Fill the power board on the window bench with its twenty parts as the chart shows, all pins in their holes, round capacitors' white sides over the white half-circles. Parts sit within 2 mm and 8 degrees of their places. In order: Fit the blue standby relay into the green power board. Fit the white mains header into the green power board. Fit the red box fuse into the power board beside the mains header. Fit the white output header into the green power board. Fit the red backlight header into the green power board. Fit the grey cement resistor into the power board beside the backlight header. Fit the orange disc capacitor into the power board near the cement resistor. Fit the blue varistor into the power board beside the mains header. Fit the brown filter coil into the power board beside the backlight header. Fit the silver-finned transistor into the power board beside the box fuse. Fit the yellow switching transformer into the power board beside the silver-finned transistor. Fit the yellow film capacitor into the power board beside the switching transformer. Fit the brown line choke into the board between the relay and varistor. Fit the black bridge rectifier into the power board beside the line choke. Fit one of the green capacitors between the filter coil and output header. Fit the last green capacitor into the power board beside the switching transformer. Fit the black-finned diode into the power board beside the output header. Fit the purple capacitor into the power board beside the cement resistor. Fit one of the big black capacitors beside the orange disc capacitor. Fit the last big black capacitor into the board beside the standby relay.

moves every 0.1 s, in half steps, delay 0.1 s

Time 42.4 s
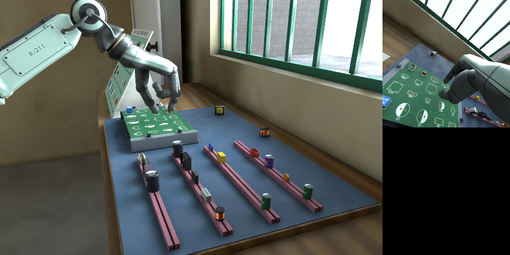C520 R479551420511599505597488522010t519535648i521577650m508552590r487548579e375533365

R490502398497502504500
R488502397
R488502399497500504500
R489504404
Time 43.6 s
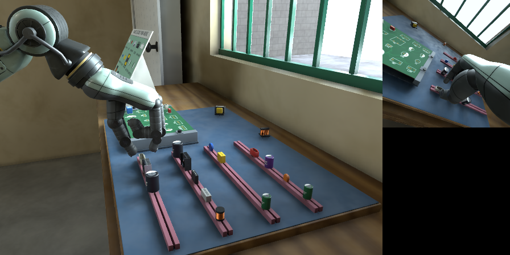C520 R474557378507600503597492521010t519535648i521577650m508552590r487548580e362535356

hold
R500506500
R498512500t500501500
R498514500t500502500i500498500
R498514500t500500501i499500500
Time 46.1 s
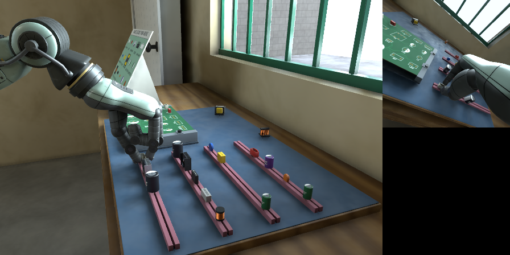C520 R474561378507600503597492521000t520544649i522569650m508552581r487549572e360535356

R502474502
R508458515
R523452540500500498500m500500499r500501499
R535458564503500496500
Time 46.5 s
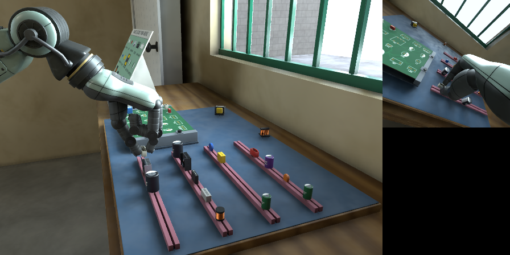C520 R475555381508600503597492521000t520544649i522569650m508553579r486550570e366534357

R545476579503500496500
R548490586503500494500
R548496586505498495500
R545502581505498495500
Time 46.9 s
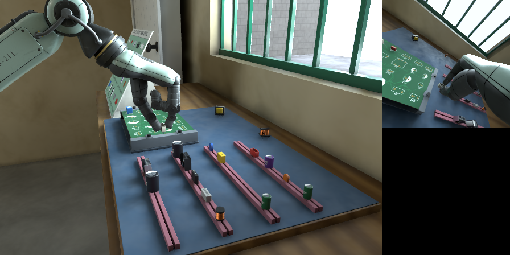C520 R485550398511599504597488521000t520544649i522569650m508553578r486551569e377533362

R540506570
R529512551503500496500
R514520526
R505522509
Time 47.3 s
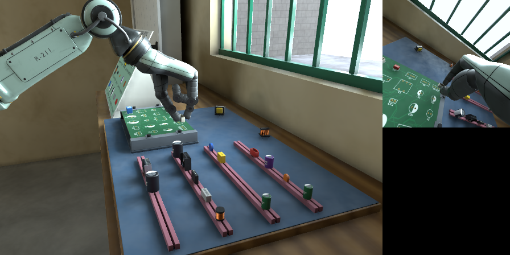C520 R493552412513599506597486521000t520544649i522569650m508553578r486551569e383531366

R500514500
hold
hold
hold
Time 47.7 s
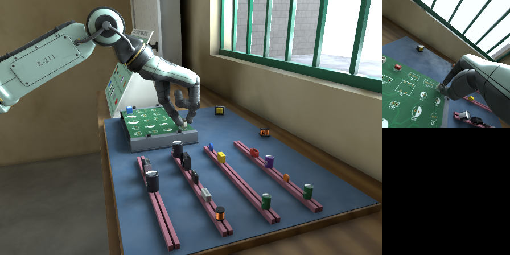C520 R493555412514599507597485521000t520544649i522569650m508553578r486551569e383531366

R500502500
R500504500
R500506498
R500506500
hold
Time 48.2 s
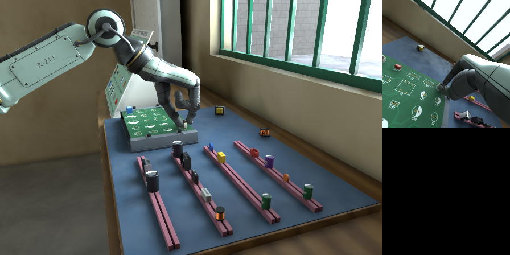C520 R493555412514599507597485521000t520544649i522569650m508553578r486551569e382531366

R498504500
hold
R500504500
hold
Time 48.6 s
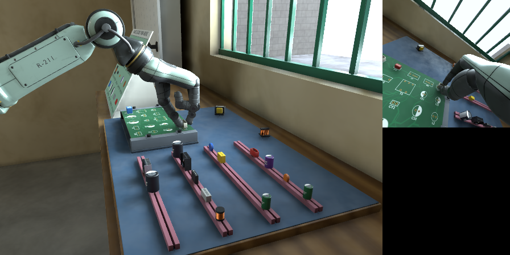C520 R493555412514599507597485521000t520544648i522569650m508553578r486551569e382531366

R500500500
R500498500
R500498500499500504500
R500498500497500508500
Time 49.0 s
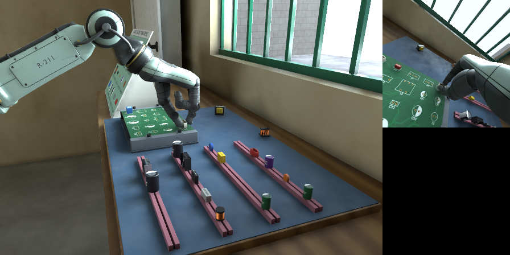C520 R493555412513599507597486521000t520544649i522569650m508553578r486551569e383531366

R502502500
R502506502
hold
R498504500
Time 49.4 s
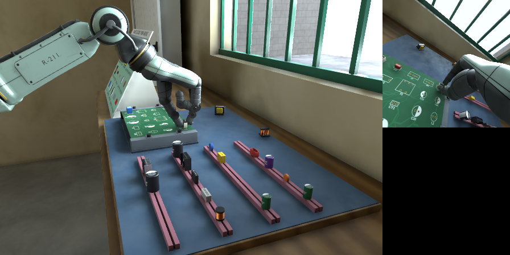C520 R493555412510599505597489521000t519544649i522569650m508553578r486551569e384531367

hold
hold
R500500500
R500498500
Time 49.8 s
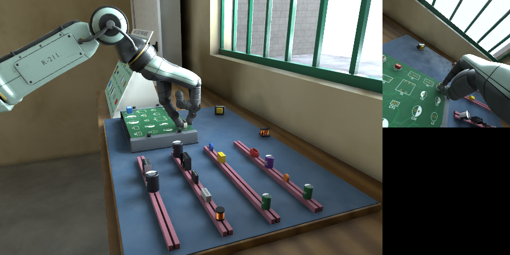C520 R493555412510599505597489521000t519544649i522569650m508553578r486551569e384531367

R500498500
hold
R498502500
R498506500
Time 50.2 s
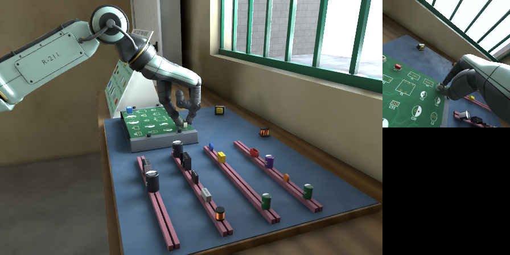C520 R493555412510599505597489521000t519544649i522569650m508553578r486551569e384531367

R500506500
hold
hold
hold
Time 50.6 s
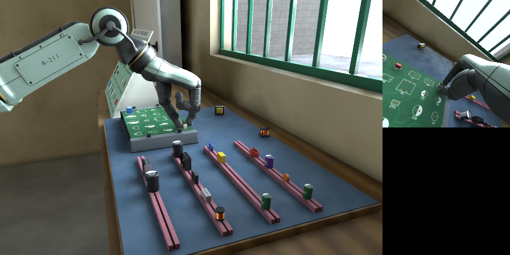C520 R493556412510599505597489521000t520544649i522569650m508553578r486551569e384531367

Rt500503499i500497499
Rt499500500i500499500
Rt500499500i500501500
Ri500501500
Rt500499500i500501500
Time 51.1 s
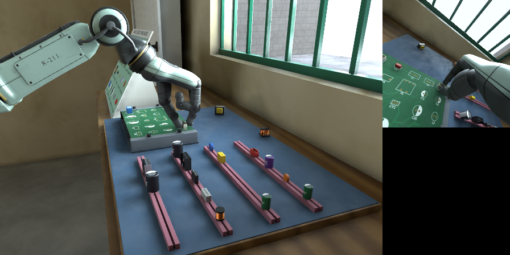C520 R493556412510599505597489521000t519543649i522571650m508553578r486551569e384531367

Rt500499500i500501500
Rt501497500i500503500
Ri500502500
hold
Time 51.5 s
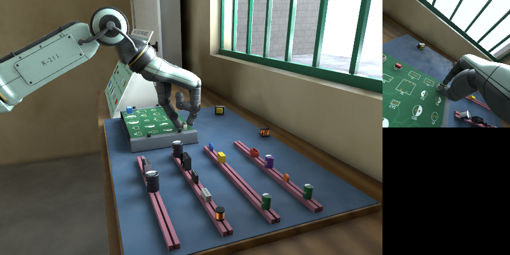C520 R493556412510599505597489521003t520541649i522573650m508553578r486551569e384531367

Rt500498500i500499500
hold
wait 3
R502482498
R509466493t499498500i499501500
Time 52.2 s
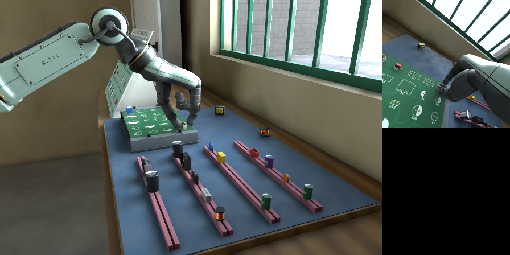C520 R493555412510599505597489521004t520539648i522572650m508553578r486551569e385531367

R534470477500500502500t499496500i499504500m500499503r500499504
R559482458t500496500m500499506r500499506
R572492448498500502500i499504500m500500505r500498508
R577498444i500502500m500500503r500499506
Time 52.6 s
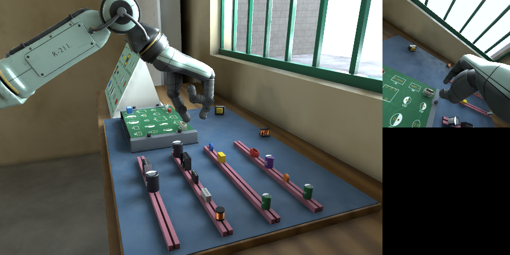C520 R504550404509599505597490521010t519535649i521576650m508552583r487549575e394527367

R579498443i500501500m500500503r500499504
R577498442498502502500r500500502
R575502444m499500503
R572508448m499500503r500500501
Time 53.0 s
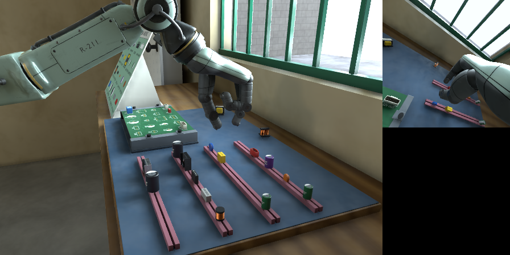C520 R521550392507600503597492521010t520535648i521577650m508552586r487548579e408521364

R561518456
R545524466498500500500m500500503
R525528481
R509526493
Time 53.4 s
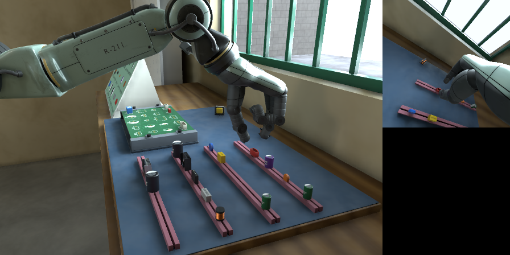C520 R532555384507600503597493521010t520535648i521577650m508552589r487548580e415517362

R500518500
hold
hold
R498506500
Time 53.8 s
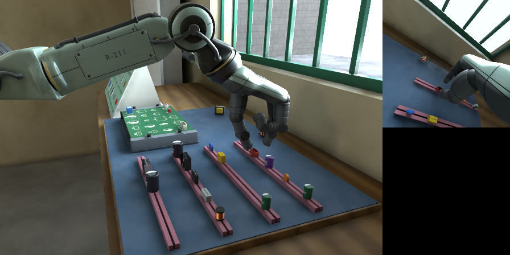C520 R532557384507600503597492521010t520535648i521577650m508552590r487548580e415517362

R498512500t500504499i500496499m500501499r500500499
R498516500500502500500t500501500i500499500m500501500r500501500
R500516500t500502500i500498500r500500499
R500514500t500504499i500496499m500500497r500500497
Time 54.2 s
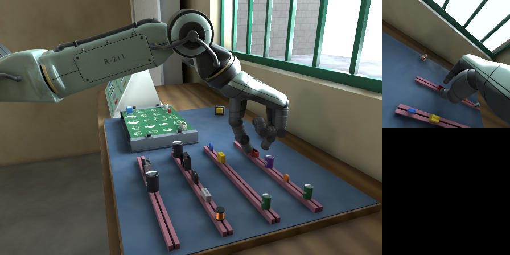C520 R531560384507600502598493520008t520537648i521576650m508553589r487549579e414518362

R500508500t500501500i500499500m500500501r500500501
Rt500499500m500500501r500500501
Rt500502500i500498500m500499500r500501500
Rt500500501i500499501m500500501r500500501
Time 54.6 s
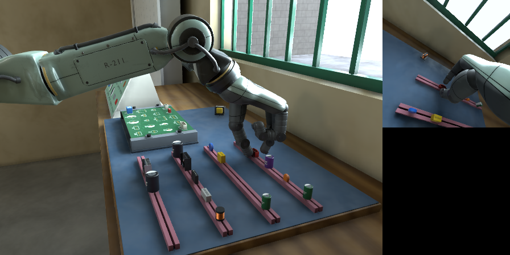C520 R531562384507600502598492520006t520538648i521574650m508552589r487549579e414518362

Rt500503501i500497501r500500501
Rt500503501i501497501
Rt500505500i501494500
Rt500506500i501493500
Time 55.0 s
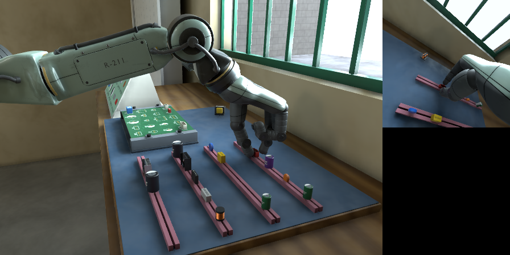C520 R531562384507600502598492520001t520542649i522570651m508553590r487549580e414518362

Rt500506500i501493500
Rt500504498i500495498m500500499r500500499
Rt501507497i501492496m500499496r500500496
hold
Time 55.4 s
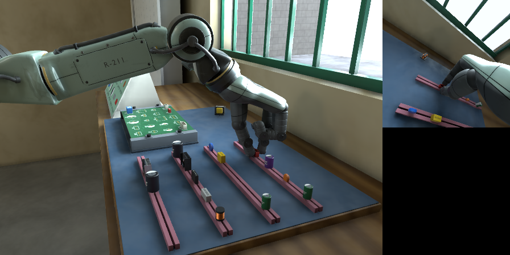C520 R531561384507600502598492520000t520542649i522567651m508552589r487549579e414518362

Rt501511498i502491498m500500496r500500496
Rt500510498i501491498m500500496r500500497
Rm500500496r500500497
Rm500500496r500500497
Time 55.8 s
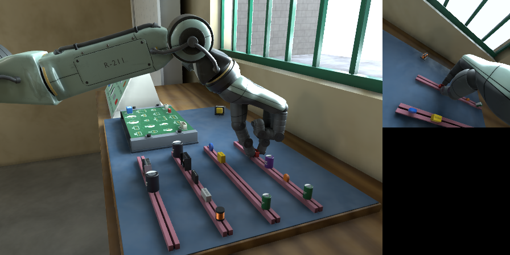C520 R531561384507600502598492520000t519543649i522568651m508552583r487549574e414518362

Rt501509497m500500496r500501497
hold
R500496500m500501497r500501498
R496478499
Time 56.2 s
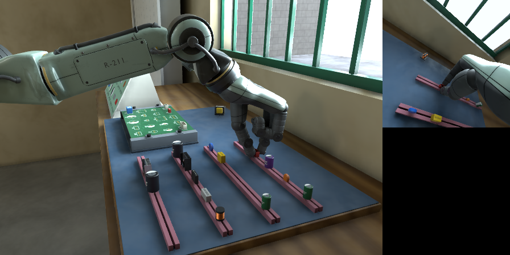C520 R531561384507600502598492520000t519543649i522568651m508552579r487550571e414518362

R488460502r500501498
R462452513
R432454523
R409472527500500500500
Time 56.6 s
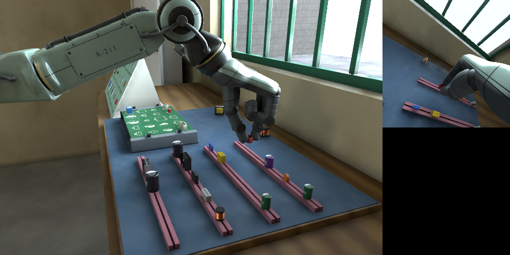C520 R523552386508600503598492520000t519543649i522568651m508553578r487551569e408521363

R398488532
R396498534
R396502534502500502500
R396504534
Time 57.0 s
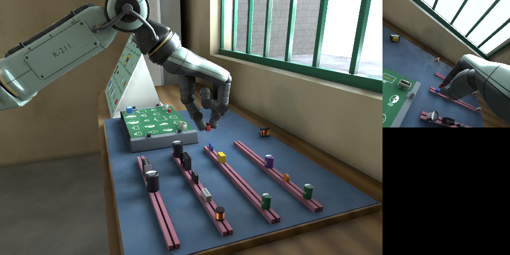C520 R501550394509600503598491520000t519543649i522568651m508553578r487551569e390529363

R396504532
R396502532
R400504532
R413508528502498500500
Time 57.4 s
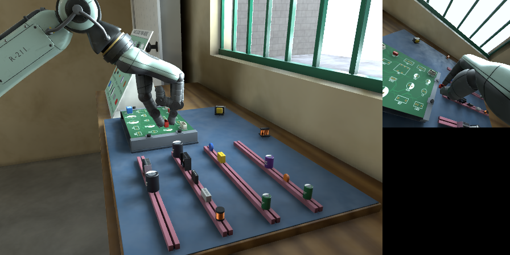C520 R479550400509600503598491520000t519543649i522568651m508553578r487551569e373533361

R428512522
R456520514
R481526507
R493520503
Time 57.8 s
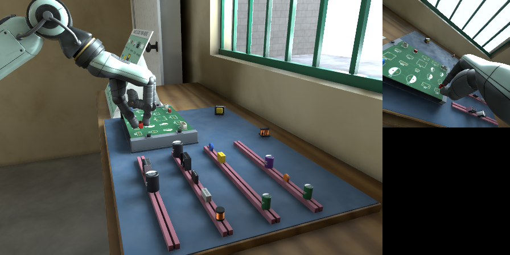C520 R468554404509599504597490520000t519543649i522568651m508553578r487551569e363534358

hold
Rt502509498
hold
hold
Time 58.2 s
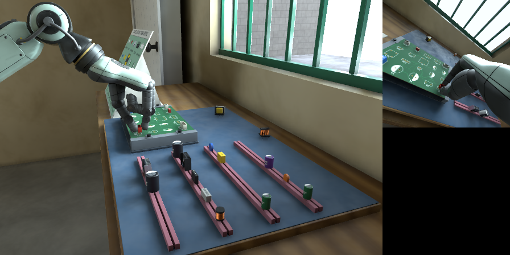C520 R468555404509600504597491520000t519543649i522568651m508553578r487551569e363535358

hold
R500502500
R500506500
R500508500
hold
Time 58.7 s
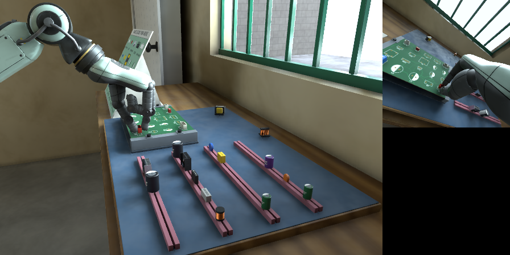C520 R468555404509600504597490520000t520543649i522568651m508553578r487551569e362534358

hold
R500500500
R500496500
R500498500500496500500
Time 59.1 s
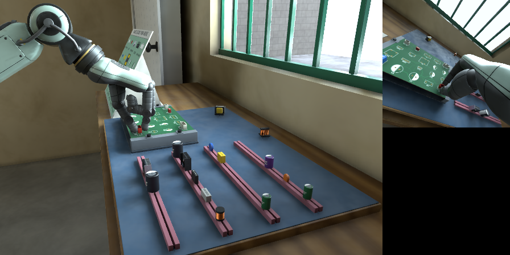C520 R468555404509600504597491520000t520543649i522568651m508553578r487551569e363535358

R498498498500494500500
R498504498
R500508500500498500500
hold
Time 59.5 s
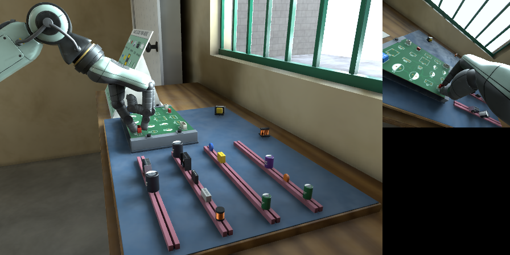C520 R468555404509600504597491523000t520543649i522568651m508553578r487551569e362535357

hold
hold
Rt501505499i501495499
Rt500499500i500499500
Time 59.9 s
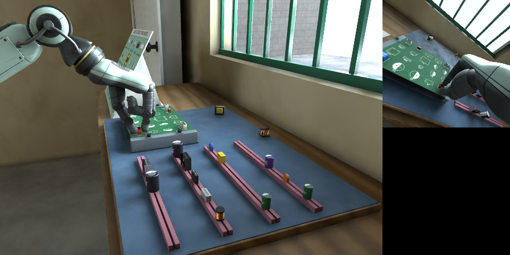C520 R468556404509600504597491524000t520543649i522568651m508553578r487551569e362535357

Ri500501500
Rt500499500
Ri500501500
Rt500499500i500501500
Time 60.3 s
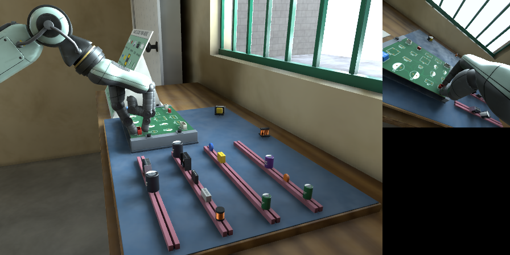C520 R468556404509600504597491524001t520541650i521569651m508553578r487551569e362535357

Rt500495499i499505499m500500501r500500501
Rt500493499i499507499m500500502r500498505
Rt500495499i499505499m500497505r500499506
Rt500500499i500502500m500499508r500499507
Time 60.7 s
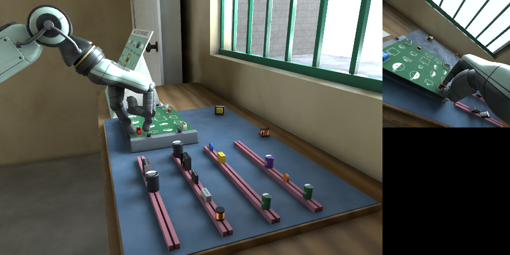C520 R468556404509600504597491524008t519536649i521574650m508553579r487550572e362535357

Rt500503500i500499500m500500507r500499506
Rm500501505
hold
Rm500500502r500500501
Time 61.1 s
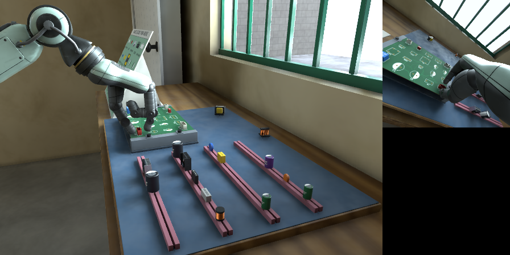C520 R468556404509600504597491524005t519539649i521574650m508552588r487548579e362535357

hold
hold
R505486491
R515472478t500498500i500502500
R531474454t500497500i500503500
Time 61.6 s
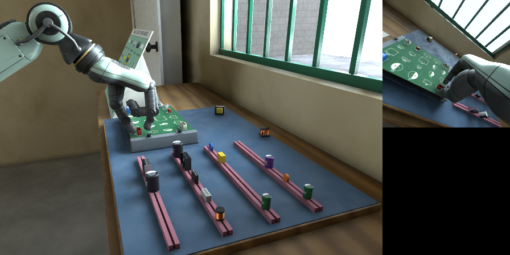C520 R469553401509600504597490524006t519538649i521574650m508552589r487548580e364534358

R544486430500502502500
R555494415
R559498411498502500500
R557500411
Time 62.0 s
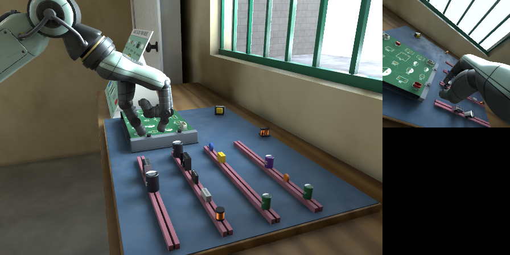C520 R481551384508600504597491523010t519536649i521577650m508552589r487548580e371534358

R557500411498502500500
R557500411
R557500411498504500500
R557500413
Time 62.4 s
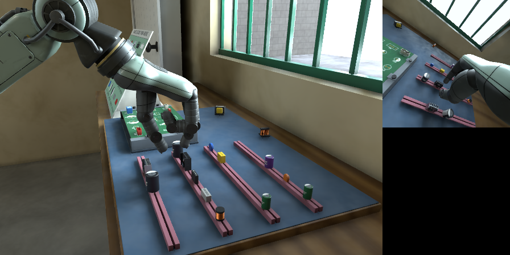C520 R493551364508600504597492521010t519536649i521577650m508552589r487548580e382532355

R555504415
R545512428498502500500
R536520443
R523526467
